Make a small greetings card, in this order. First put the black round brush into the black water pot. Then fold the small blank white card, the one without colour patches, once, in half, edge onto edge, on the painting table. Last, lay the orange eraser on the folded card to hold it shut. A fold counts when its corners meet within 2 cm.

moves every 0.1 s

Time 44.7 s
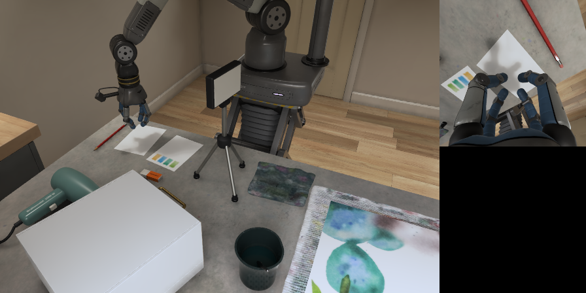C536 R433642472500600499533501594027t500479623i521500623m500520623r480500623e480538491

R501511506
hold
R500499501500500500500
hold
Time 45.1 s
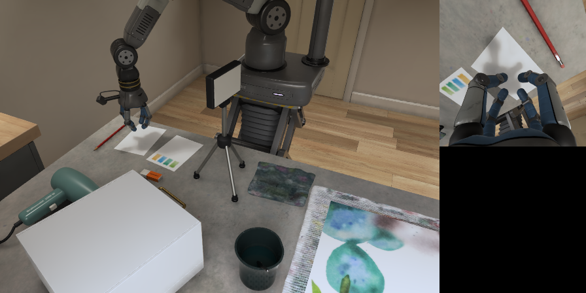C536 R433644472500600500534500594027t500479623i521500623m500520623r480500623e478540491

hold
R501499500
hold
R501499500
R502499499
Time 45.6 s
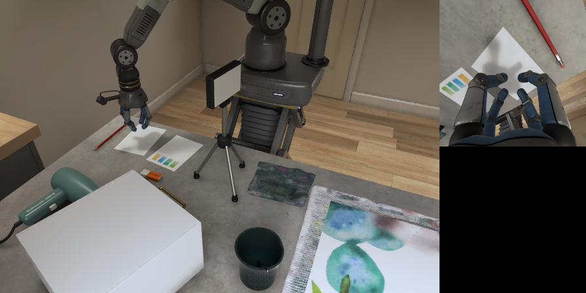C536 R433645472500600500534500594027t500479623i521500623m500520623r480500623e478540491

hold
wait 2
Rt500498501i503500501m500503501r497500501
Rt500487504i516500504m500514504r484500505
Rt500469505i539500504m500532505r454500502
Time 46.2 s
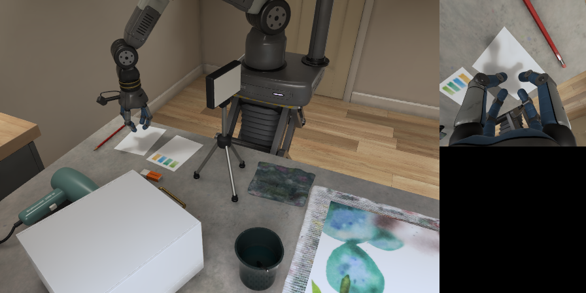C536 R434645472500600500534500594034t500476625i524500624m500523624r476500625e479540491

Rt500459501i558500494m500545501r437500491
Rt500463497i554500487m500540497r446500486
Rt500475495i537500485m500526495
Ri522500487r486500492
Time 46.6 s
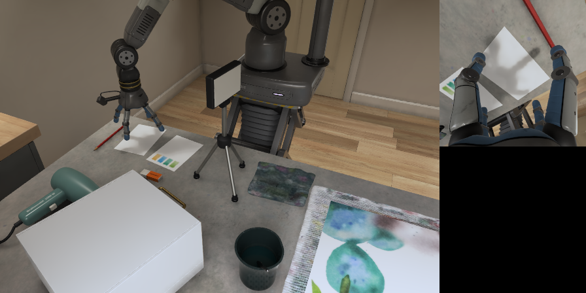C536 R434645472500600500534500594123t500432625i583500618m500568625r415500617e479540491

Rt500495498i513500491r490500492
Rr492500494
R501502501r496500497
R501509501r497500497
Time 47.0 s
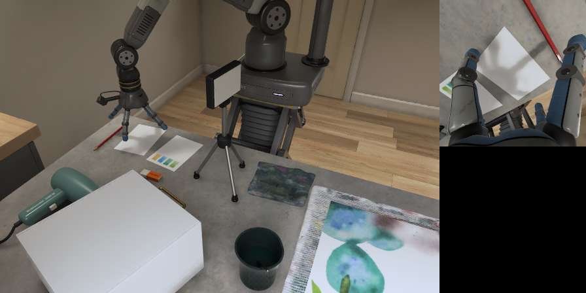C536 R434645472500600500534500594126t500427623i596500609m500572623r406500610e479540491

R501517501500501500500r498500498
R501522501
R501522501500501500500r498500498
R501516501r497500497
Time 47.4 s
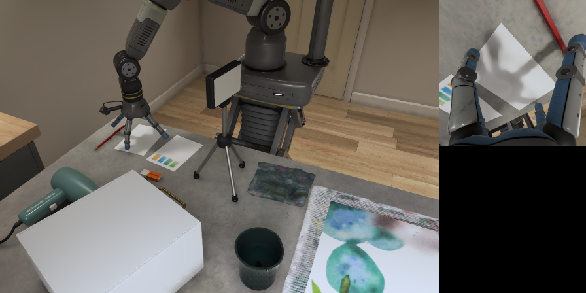C536 R434654472500600501535499594126t500427623i596500609m500572623r406500611e476546490

R501510501
R501507501
R501508501
R501508501
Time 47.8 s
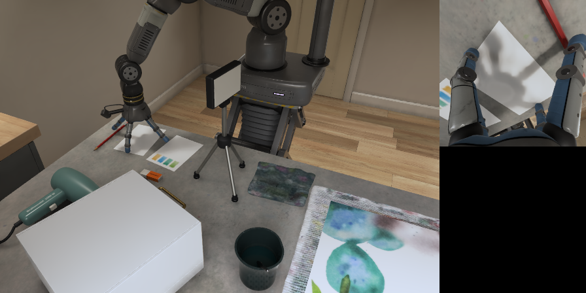C536 R434656472499600500535500594126t500426623i596500609m500573623r406500611e475548490

Rt500501501
hold
Rt500502501
Rt500510500m500495500
R501507501t500511500
R501506501t500507501m500494501
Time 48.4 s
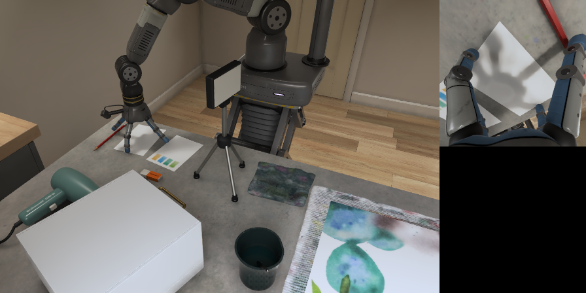C536 R434656472499600500535500594126t500427621i596500609m500574621r406500611e475548490

Rt500503502m500491502
Rm500490502
Rm500490502
R501504501m500490502
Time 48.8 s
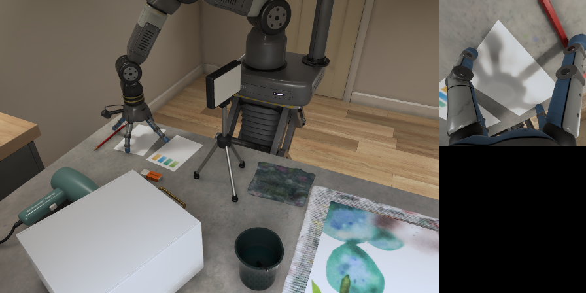C536 R434656472499600499535501594126t500425621i596500609m500572621r406500611e475548490

Rt500512504m500484505r498500498
Rt500521505i497500503m500472505r501500500
Rt500529505i494500505m500462504r503500503
Ri494500505r505500504
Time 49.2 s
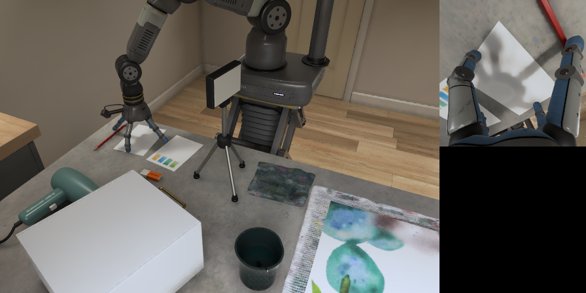C536 R434656472499600500536501593116t500433623i593500612m500563623r410500614e475547490

Rt500525503i494500504m500465502r504500503
Rt500521501i495500504m500471499r504500503
Rt500515500i494500504m500482499r504500502
Rt500511499i494500504m500490499r503500502
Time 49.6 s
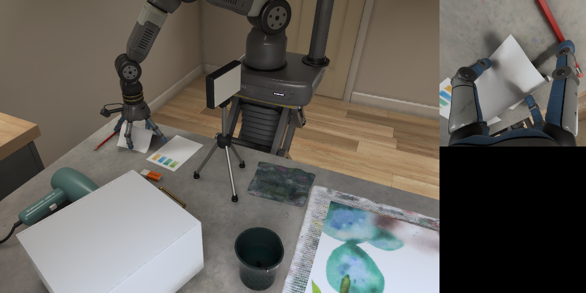C536 R433655472499600500535501594080t500448625i586500616m500541624r415500617e475547490

Rt500511498m500494498r502500501
Ri496500503m500496499r504500502
Rm500497499r502500501
Ri501500499m500497500
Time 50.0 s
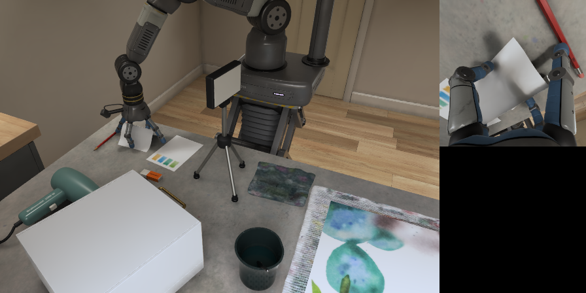C536 R434656472499600500535500593076t500452623i583500619m500541622r417500618e475547490

Ri506500496m500498501r499500499
Rt500505500i507500495m500498501r497500498
Ri507500494m500499501r495500497
Rt500504500i506500495r494500496
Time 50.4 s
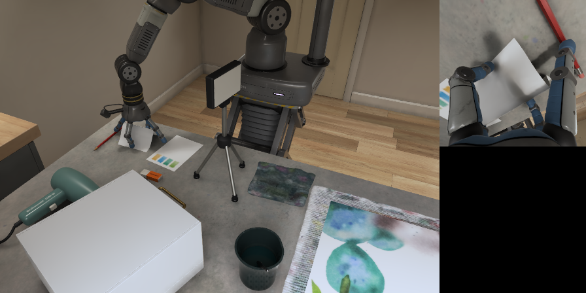C536 R433656472499600500536500593075t500453623i589500615m500541622r413500616e475547490

R502506501m500500501r495500496
R502502501i505500496r496500497
R502498502r496500497
R502496502i505500496
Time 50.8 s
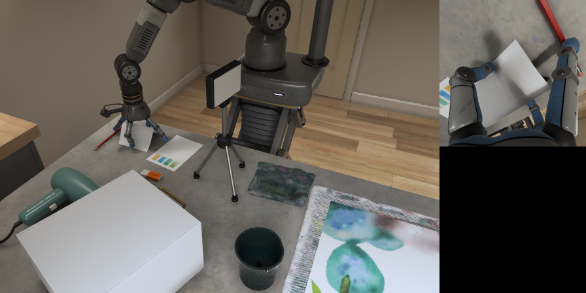C536 R434655472500600500535500594075t500454623i592500613m500542623r409500612e475547490

R501495501r498500498
hold
Rr498500499
Ri501500499m500499500
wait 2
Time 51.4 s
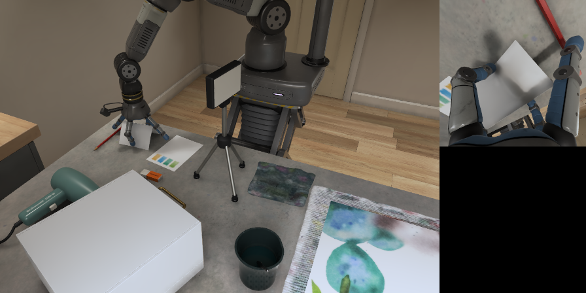C536 R434654472500600501535499593073t500456623i593500611m500542623r406500610e476546490

Rr500500499
Rr499500499
R500499502r500500499
hold
hold
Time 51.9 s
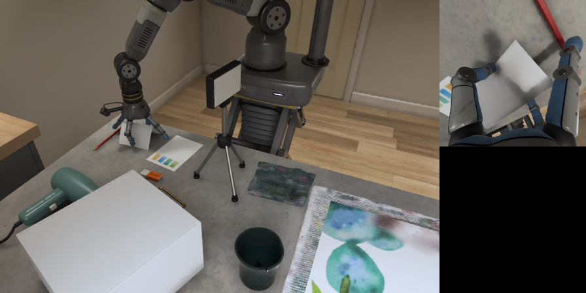C536 R434654472500600501535499593073t500456623i593500611m500542623r406500610e476546490

hold
Rt500511501i504500497m500494501r495500496
Rt500505503m500496502r496500497
Rt500506503m500496502r496500497
Rt500506503i503500497m500496502
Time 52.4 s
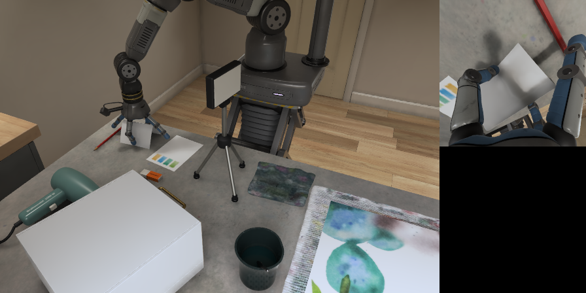C536 R434654472500600500535500593065t500462625i596500609m500539625r402500607e476546490

Rt500509501
Rt500511500m500496501
Rt500513499m500496502
Rt500513498m500496501
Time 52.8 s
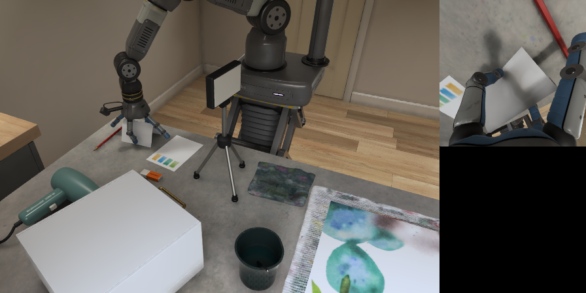C536 R434654472500600500535500593052t500472626i598500607m500538626r401500606e476546490

Rt500513498m500496501
Rt500512497m500495501
Rm500495501
Rm500494501
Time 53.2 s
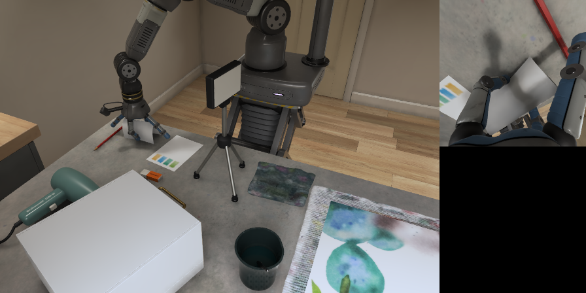C536 R434654472500600501535499593036t500486624i598500607m500535628r401500606e476546490

Rm500493500
Rm500492500
Rm500492499
Rm500492499
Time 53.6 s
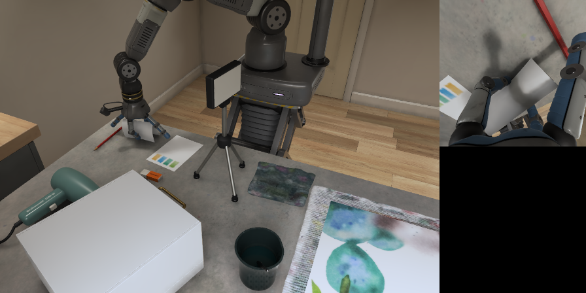C536 R434654472500600501535499594030t500487623i598500607m500530628r401500606e476546490

Rm500492499
Rm500492499
Rm500493499
Rm500493499
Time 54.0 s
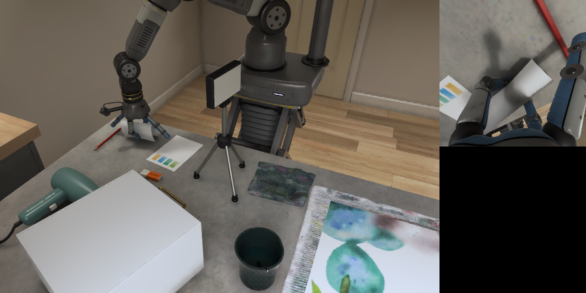C536 R434654472500600501535499594022t500487623i598500607m500523627r401500606e476546490

Rm500493499
Rm500493499
Rm500493499
Rm500493498
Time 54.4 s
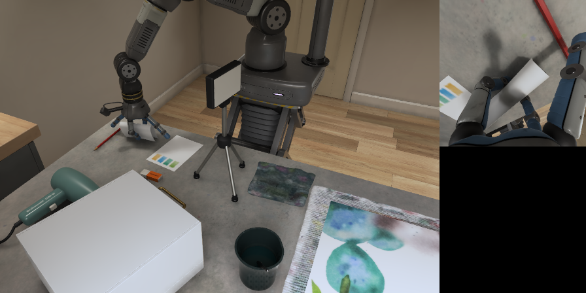C536 R434654472500600501535499593015t500487623i598500607m500516626r401500606e476546490

Rm500492498
Rm500493498
hold
hold
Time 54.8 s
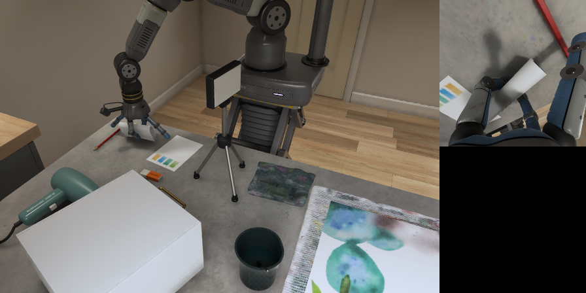C536 R434654472500600501535499593008t500487623i598500607m500508624r401500606e476546490

hold
hold
R501498500t500494500i498500502m500511499r502500502
R501496500t500480499m500526498
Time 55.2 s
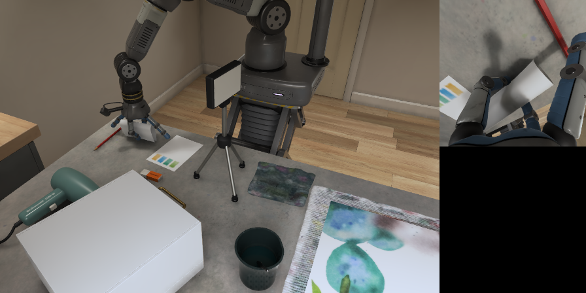C536 R434654472500600501535499594014t500484623i597500607m500512623r402500607e476546490

R500496501t500465498m500541496
R500496501t500455495m500550493
Rt500462499m500541499
R501497501t500479501m500524501
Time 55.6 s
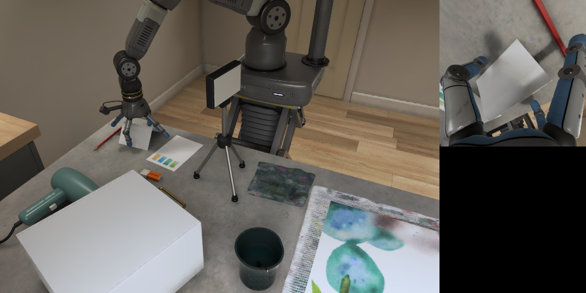C536 R434653472500600501535500593112t500437622i596500608m500562621r403500608e476545490

R501496501t500493502m500509503
hold
R500497501
hold
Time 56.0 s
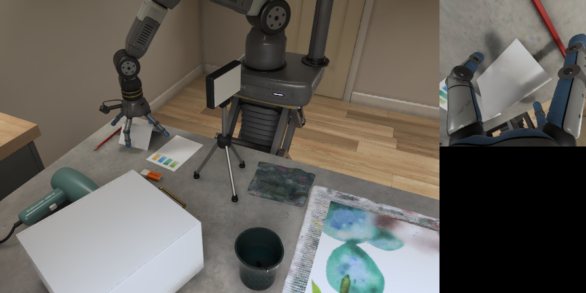C536 R434652472500600501535499594119t500434623i596500609m500566623r403500608e476545490

hold
hold
R501498500t500506500m500494500
R501497501t500512500m500488500
R501497501500501500500
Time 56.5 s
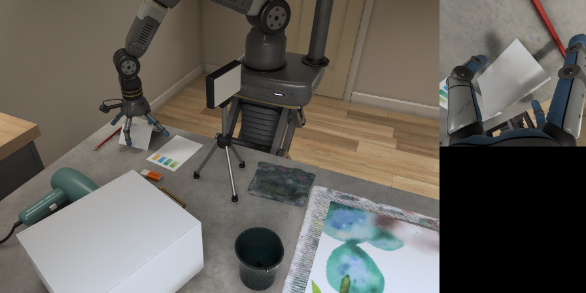C536 R434651472500600501536499593103t500442623i596500609m500559623r403500608e477544490

R501497502t500508500m500489500
R500496501t500505500m500489500
R500496501500501500500t500504500m500488500
R501497501t500505500m500488500
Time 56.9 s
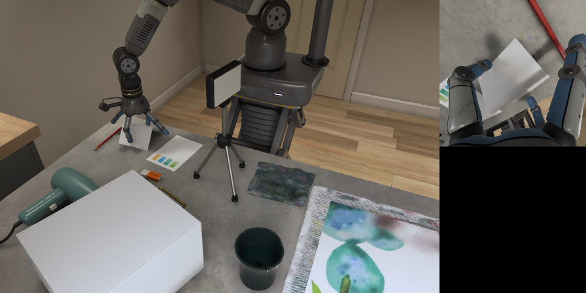C536 R434650472500600501537499593084t500449623i596500609m500546623r403500608e477543491

R501497502t500507500m500488500
R501496502t500508500m500488500
R501496501t500508500m500488500
R500497501t500510500m500488500
